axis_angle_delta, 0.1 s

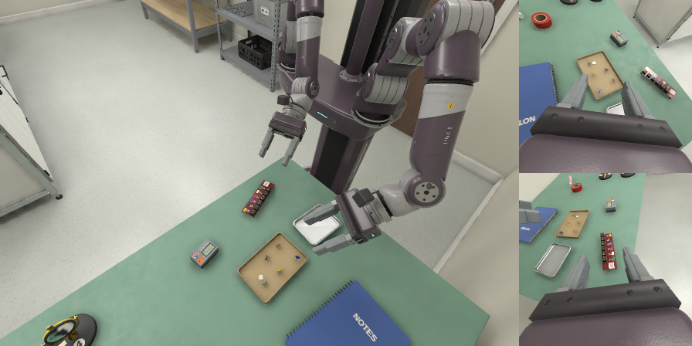R 417 143 98, 78 38 -50, 43 -90 -1, 61. L 497 389 114, 72 -36 -60, -45 -89 -1, 62. Camera 756 526 628, -39 -52 -76, -81 59 2

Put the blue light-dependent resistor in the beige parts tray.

done
